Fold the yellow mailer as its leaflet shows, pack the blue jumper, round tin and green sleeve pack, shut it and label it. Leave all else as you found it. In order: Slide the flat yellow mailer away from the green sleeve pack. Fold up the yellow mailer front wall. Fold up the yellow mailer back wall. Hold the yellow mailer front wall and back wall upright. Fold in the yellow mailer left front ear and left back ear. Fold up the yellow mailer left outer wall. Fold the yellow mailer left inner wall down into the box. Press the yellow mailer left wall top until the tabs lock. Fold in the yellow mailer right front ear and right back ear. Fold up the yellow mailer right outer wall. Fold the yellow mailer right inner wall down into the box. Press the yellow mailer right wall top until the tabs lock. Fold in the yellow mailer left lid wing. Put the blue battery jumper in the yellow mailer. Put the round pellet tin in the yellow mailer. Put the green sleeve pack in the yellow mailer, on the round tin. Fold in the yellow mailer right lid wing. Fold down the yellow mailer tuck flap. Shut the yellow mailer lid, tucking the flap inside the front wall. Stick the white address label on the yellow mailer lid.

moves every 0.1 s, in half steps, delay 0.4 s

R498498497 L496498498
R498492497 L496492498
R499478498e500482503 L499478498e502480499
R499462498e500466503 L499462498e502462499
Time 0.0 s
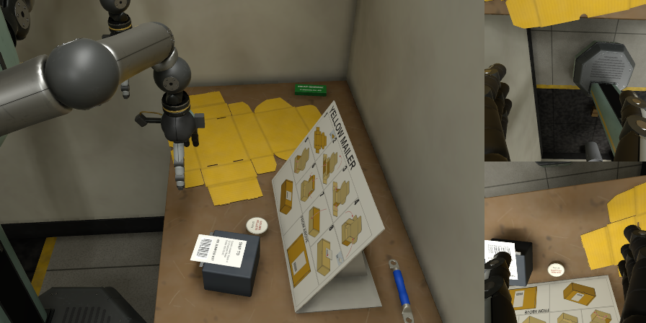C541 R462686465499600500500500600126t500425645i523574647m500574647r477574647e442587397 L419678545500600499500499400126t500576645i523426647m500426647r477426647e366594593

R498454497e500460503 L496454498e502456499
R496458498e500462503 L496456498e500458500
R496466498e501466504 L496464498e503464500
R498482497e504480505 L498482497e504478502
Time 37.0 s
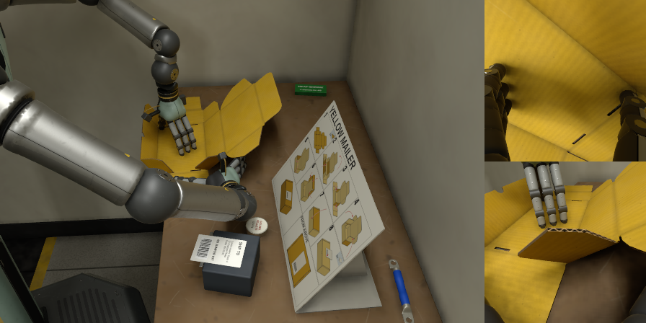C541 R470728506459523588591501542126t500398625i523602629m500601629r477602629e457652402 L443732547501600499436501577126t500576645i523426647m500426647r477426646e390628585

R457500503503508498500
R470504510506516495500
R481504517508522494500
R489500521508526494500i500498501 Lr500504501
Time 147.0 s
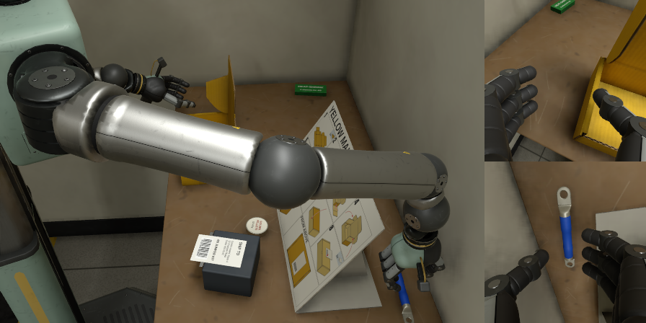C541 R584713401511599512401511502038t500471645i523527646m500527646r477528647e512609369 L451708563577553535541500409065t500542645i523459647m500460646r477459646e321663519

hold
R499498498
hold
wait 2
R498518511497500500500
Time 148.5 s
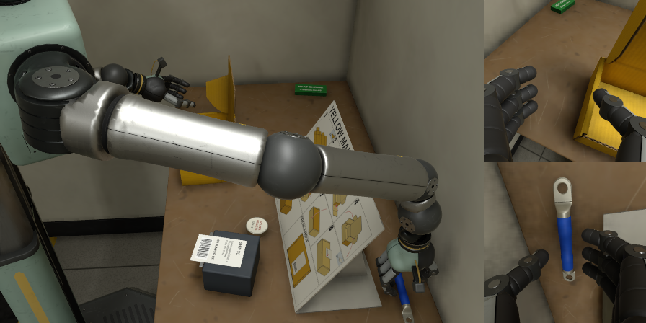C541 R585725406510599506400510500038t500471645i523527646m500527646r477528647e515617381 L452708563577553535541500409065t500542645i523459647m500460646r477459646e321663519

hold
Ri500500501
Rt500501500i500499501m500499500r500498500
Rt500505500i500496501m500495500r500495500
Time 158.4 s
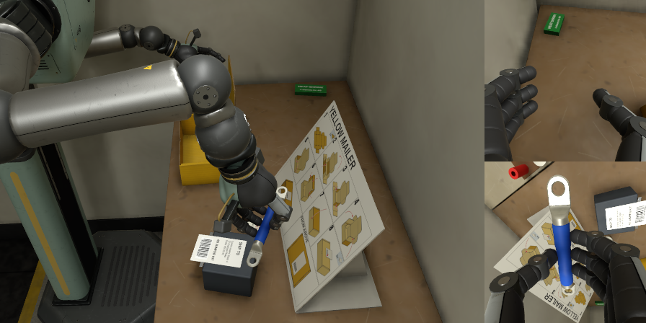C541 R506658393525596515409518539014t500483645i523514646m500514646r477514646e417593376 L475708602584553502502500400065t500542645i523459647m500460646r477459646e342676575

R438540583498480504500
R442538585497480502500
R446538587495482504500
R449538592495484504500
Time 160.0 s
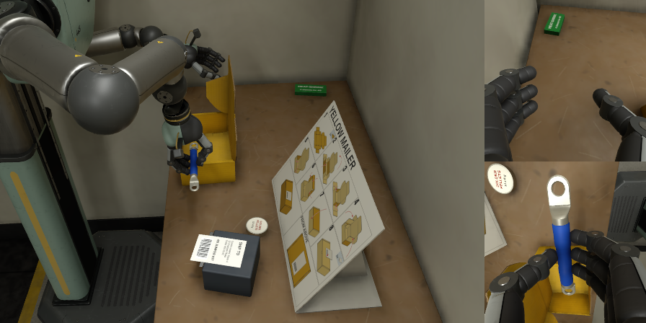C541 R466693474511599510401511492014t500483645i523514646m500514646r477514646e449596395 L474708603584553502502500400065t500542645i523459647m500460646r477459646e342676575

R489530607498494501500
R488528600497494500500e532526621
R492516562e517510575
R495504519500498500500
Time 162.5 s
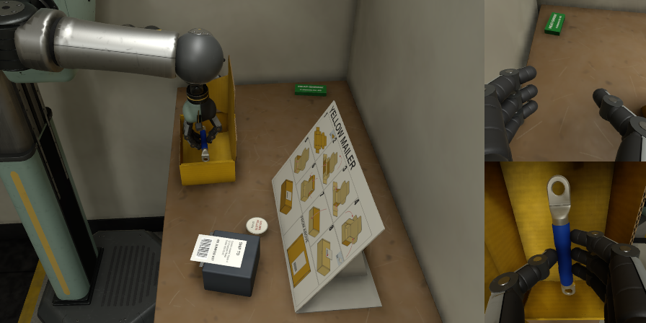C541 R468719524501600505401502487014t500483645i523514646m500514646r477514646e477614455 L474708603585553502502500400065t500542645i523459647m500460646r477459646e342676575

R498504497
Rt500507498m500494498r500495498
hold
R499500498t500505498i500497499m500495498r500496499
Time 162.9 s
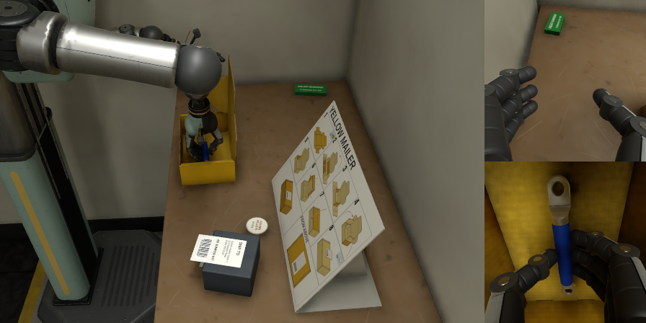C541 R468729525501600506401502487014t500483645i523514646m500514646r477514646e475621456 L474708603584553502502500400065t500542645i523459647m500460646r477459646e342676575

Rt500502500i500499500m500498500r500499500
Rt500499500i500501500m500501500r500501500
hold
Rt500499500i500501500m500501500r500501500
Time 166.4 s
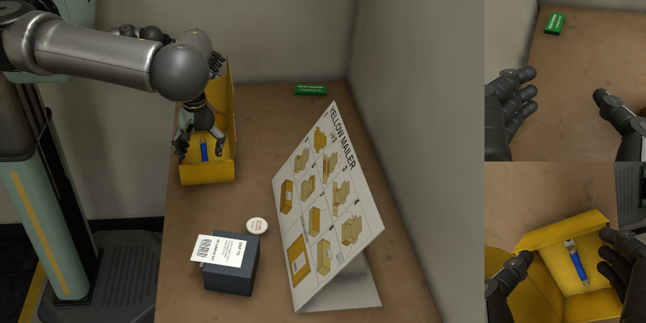C541 R469706496502600504402501520077t500452645i523546647m500547647r477546647e471604426 L474708603585553502502500400065t500542645i523459647m500460646r477459646e342676575

R560508424498528501500
R568510428497526500500e484494479
R572512430497524500500
R573512431498524501500
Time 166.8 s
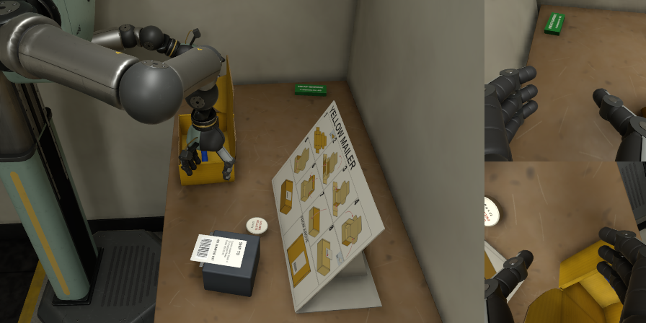C541 R477705476501600502410500543077t500452645i523546647m500547647r477546647e462603409 L474708603585553502502500400065t500542645i523459647m500460646r477459646e342676575

R567512433498522501500
R542504460499514498500
R512500489
hold
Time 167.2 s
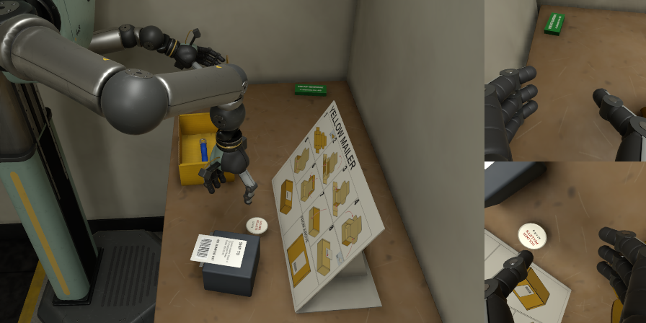C541 R493708459500600501421500561077t500452645i523546647m500547647r477546647e457603403 L474707603585553502502500400065t500542645i523459647m500460646r477459646e342676575

hold
hold
hold
hold
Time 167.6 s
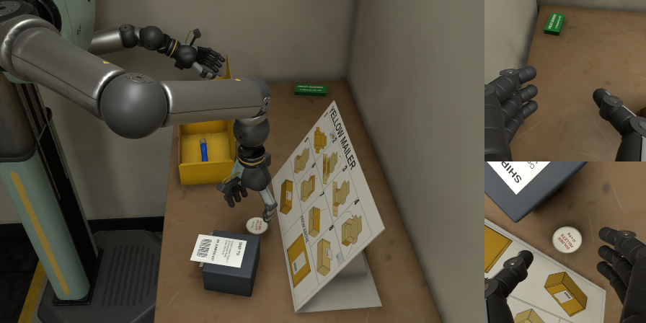C541 R503710450500600500428500569077t500452645i523546647m500547647r477546647e457604403 L474708603584553502502500400065t500542645i523459647m500460646r477459646e342676575

R498498504
hold
hold
hold
R507532510500512500500
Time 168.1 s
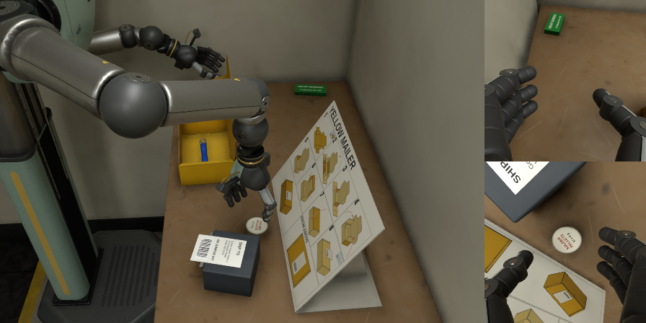C541 R503710450500600500428500569077t500452645i523546647m500547647r477546647e457604403 L474708603585553502502500400065t500542645i523459647m500460646r477459646e342676575

R517566519500524500500
R519576518498524501500
R515566513500518500500
R505558506
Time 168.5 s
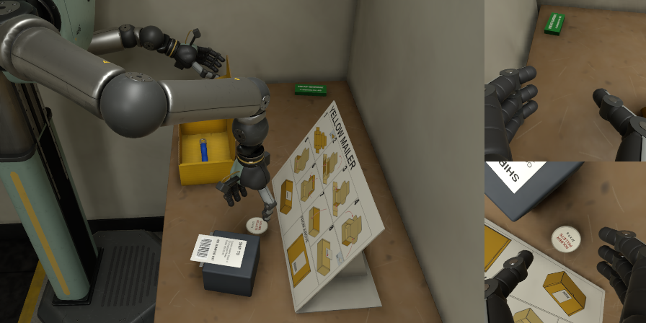C541 R502710450500600500428500569077t500452645i523546647m500547647r477546647e457604403 L474708603585553502502500400065t500542645i523459647m500460646r477459646e342676575

R498548501
R496528501
hold
hold
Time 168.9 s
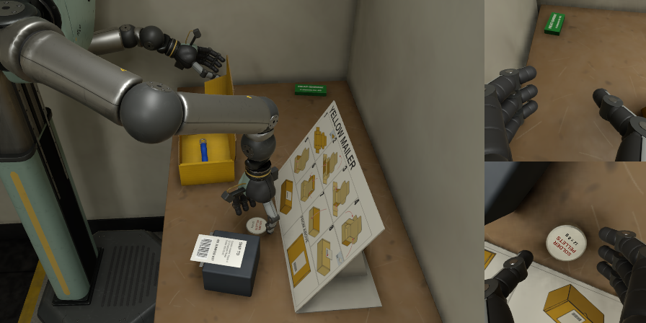C541 R506725454499600500440500580077t500452645i523546647m500547647r477546647e462613410 L475708603584554502502500400065t500542645i523459647m500460646r477459646e342676575

hold
R499502498497502500500t500503500i500496500m500497500r500496500
Rt500504500i500495500m500495500r500495500
Rt500504500i500495500
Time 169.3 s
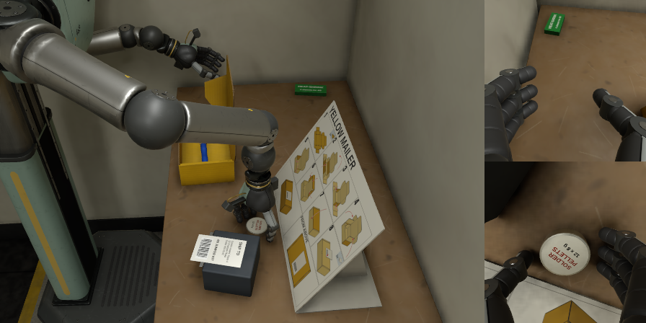C541 R506732454500600501440499580077t500452645i523546646m500546647r477546646e462617412 L474707603585553502502500400065t500542645i523459647m500460646r477459646e342676575

R499502498499500498500t500504500i500495500m500495500r500495500
Rt500504500i500495500m500495500r500495500
Rt500504500i500495500m500495500r500495500
Rt500505500i500495500m500495500r500495500
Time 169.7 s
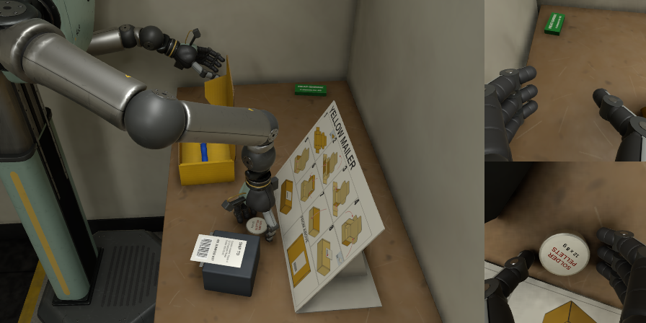C541 R506732455499600500441499581073t500454645i523543646m500545646r477545646e462617412 L474708603585553502502500400065t500542645i523459647m500460646r477459646e342676575

Rt500505500i500495500m500495500r500495500
Rt500505500i500495500m500495500r500495500
Rt500505500i500495500m500495500r500495500
Rt500505500i500495500m500495500r500495500
Rt500505500i500495500m500495500r500495500
Rt500505499i500495500m500495500r500495500
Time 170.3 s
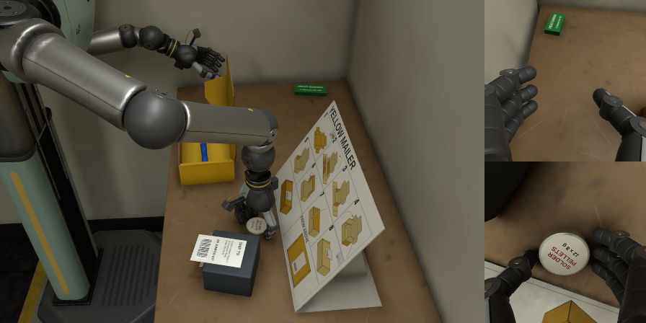C541 R506732455500600500441499581063t500459645i523538646m500540646r477539646e462617412 L474708603585553502502500400065t500542645i523459647m500460646r477459646e342676575

Rt500505499i500495500m500495500r500495500
Rt500501500i500495500m500499500r500495500
Rt500499500m500501500
Ri500495500r500495500
hold
Ri500495500r500495500
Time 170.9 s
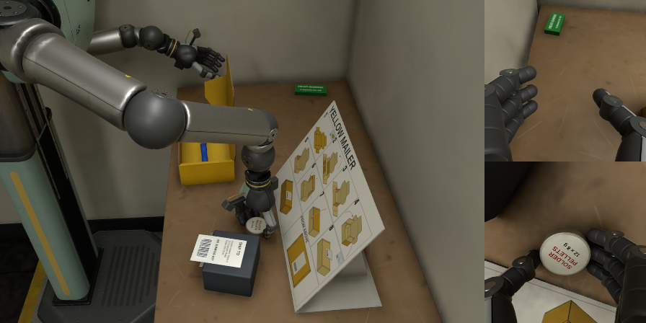C541 R506732455500600500441499581053t500464645i523533646m500535646r477533646e462617412 L474708603585553502502500400065t500542645i523459647m500460646r477459646e342676575

hold
Ri500495500r500495500
hold
Rr500496500
Ri500495500r500496500
Rr500496500
Rr500496500
Ri500495500r500495500
Rt500502500i500499500m500499500r500499500
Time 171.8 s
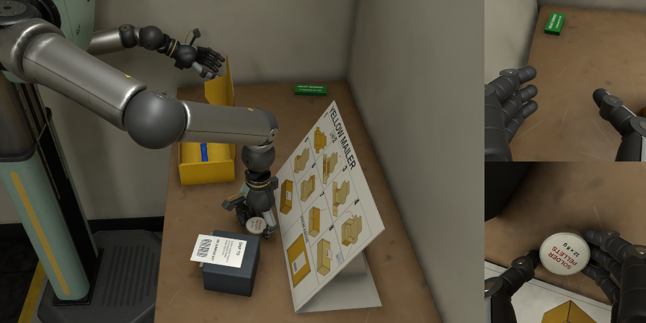C541 R506732455499600501441499581056t500463645i523529647m500536646r477525646e462617412 L474708603585553502502500400065t500542645i523459647m500460646r477459646e342676575

Rt500506499i500497499m500497500r500499499
Rt500510499i500496499m500495500r500497499
Rt500510499i500494499r500496499
Rt500510498i500493499m500494499r500494499
Rm500493499
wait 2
R494464499e498476491
R490426503e495454481
R483410508499502498500e493450478
R470418513499504498500e486460475
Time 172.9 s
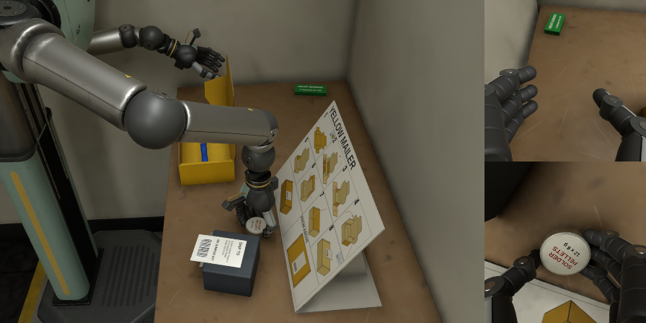C541 R506732455499600500441499581052t500465645i523529646m500535646r477522646e462617412 L474708603585553502502500400065t500542645i523459647m500460646r477459646e342676575

R457430526502508496500e483470475
R440444536504512495500e481480475
R420462543502516493500e483490478
R410474554503520490500e492498489 Le503504500
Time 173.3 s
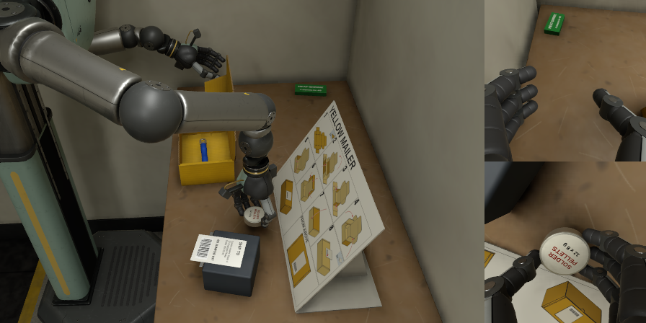C541 R504720455500600500441500581052t500465645i523528646m500534646r477521646e461610408 L475708603585553502502500400065t500542645i523459647m500460646r477459646e342677575

R413484564504522492500e505506506
R421486575504522492500e523508527
R436494587504520492500e542510556
R451496598504518492500e560492585
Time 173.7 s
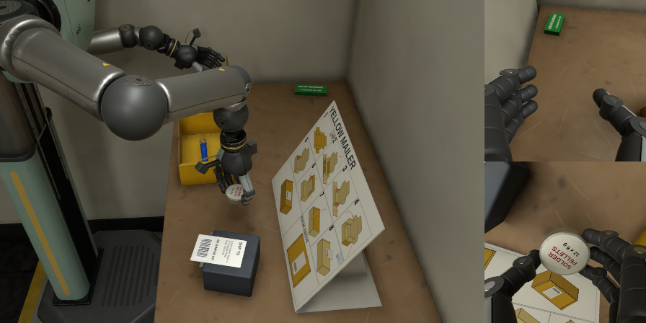C541 R492707462505600501449501586052t500465645i523528646m500534646r477521646e457605402 L474708603585553502502500400065t500542645i523459647m500460646r477459646e342676575

R466500604502518493500e566488613
R475506612504518495500e566482633
R479508614504516495500e551488640 Le501498502
R482506615502516493500e537486648
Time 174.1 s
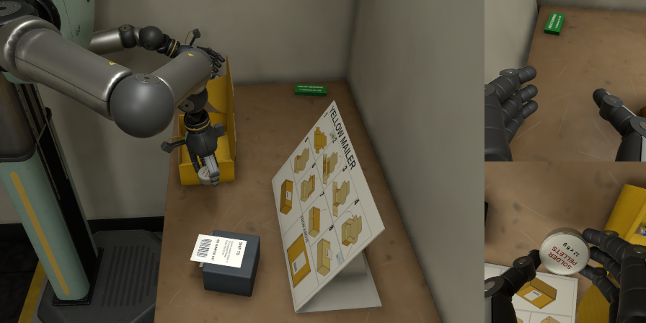C541 R475705478512599503463502593052t500465645i523528646m500534646r477521646e461606408 L474708603585553502502500400065t500542645i523459647m500460646r477459646e342676575

R482506615504516492500e525490645
R483508606504514495500e510494631
R487502565502508496500e502496582
R495498519e501498527
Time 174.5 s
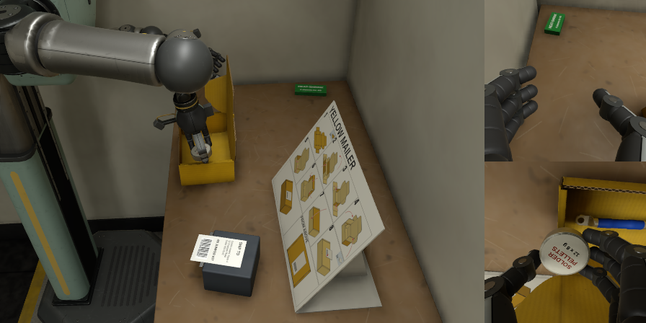C541 R469706502517598503476501597052t500465645i523528646m500534646r477521646e475603436 L475708603584553502502500400065t500542645i523459647m500460646r477459646e342677575

hold
R500498493503500500500
hold
R497498500
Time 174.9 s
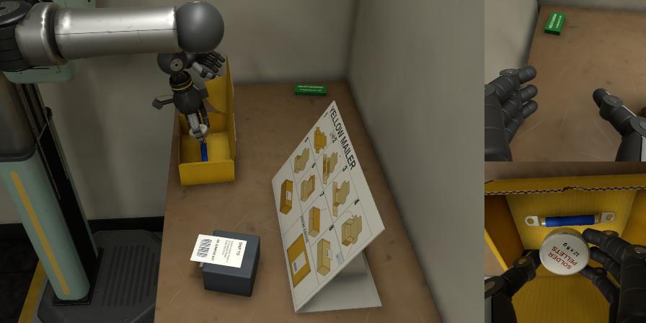C541 R465708524522598502485501599052t500465645i523528646m500534646r477521646e477602464 L474708603585553502502500400065t500542645i523459647m500460646r477459646e342676575

hold
hold
R498498497
R498498494
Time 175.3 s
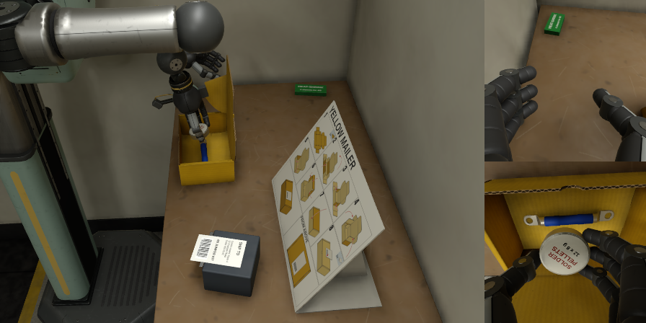C541 R466707523522598503486500599052t500465645i523528646m500534646r477521646e477601463 L474708603585553502502500400065t500542645i523459647m500460646r477459646e342676575

hold
hold
hold
R522520509499502498500
